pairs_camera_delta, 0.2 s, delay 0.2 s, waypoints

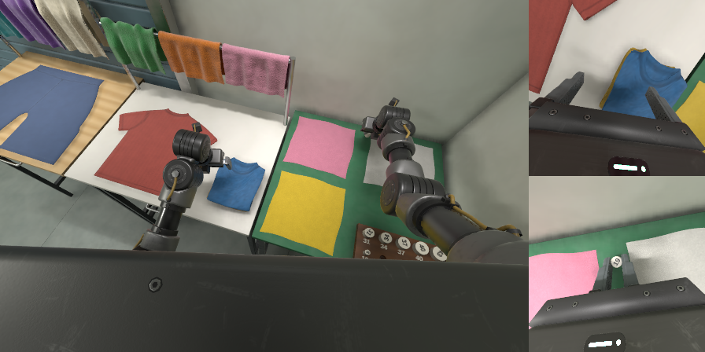R 426 -177 910, 12 1 99, 97 22 -12, 18. L -179 -36 769, 1 20 98, 100 3 -2, 110. Base. Camera 1563, 0 -47 -88

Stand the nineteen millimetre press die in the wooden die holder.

R: position x=-38 y=+48 z=-51 rotation rx=+0.2 ry=+0.3 rz=+0.4 grip=-5 | L: position x=+0 y=+0 z=-1 rotation rx=-0.6 ry=-0.1 rz=+0.0 | base forward=+1 left=+0 turn_left=+0.0
